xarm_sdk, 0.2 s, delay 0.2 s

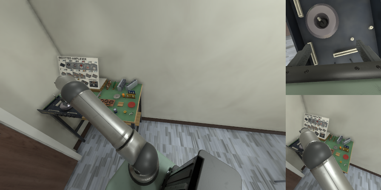R 781 13 102, 32 11 -94, 33 -94 0, 102. Camera -18 85 688, 43 -57 -70, -80 -60 0
arm.set_servo_cartesian([781.1, 13.0, 101.7, 180.0, -20.0, 19.2])
arm.set_gripper_position(789)

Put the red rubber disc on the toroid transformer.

arm.set_servo_cartesian([706.1, -50.5, 101.8, 180.0, -19.7, 19.2])
